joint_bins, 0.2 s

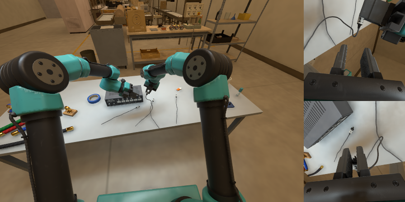R joints -19 45 87 -9 38 44, 716 -39 981, 21 31 -93, -31 -88 -37, 13. L joints -9 39 89 45 51 -26, 645 50 1012, 8 -82 -57, -11 -58 81, 30. Camera 52 -7 1506, 72 -6 -69, -9 -100 0

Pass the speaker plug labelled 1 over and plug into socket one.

124 122 134 137 127 114 0 129 135 124 148 132 113 82
